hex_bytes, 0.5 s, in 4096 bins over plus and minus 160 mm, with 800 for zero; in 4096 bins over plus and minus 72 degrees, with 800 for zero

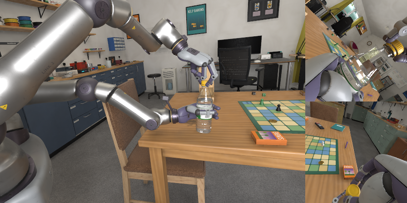R 191 136 679, 21 96 21, 71 0 -70, 21, tips 24 32 137, 24 71 138, 6 67 136, -11 28 70. L 218 251 648, 73 -4 -68, -68 -1 -73, 4, tips 18 -43 134, 24 -71 135, 5 -56 133, -13 -64 131. Camera 1099, -3 28 96, 99 10 0

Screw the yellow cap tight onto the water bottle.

8008047F480C7FD7F8F0D7D680080D80080080080080D80F800800800800800800800800800D707FB8B781B80378580E80077A810800797809
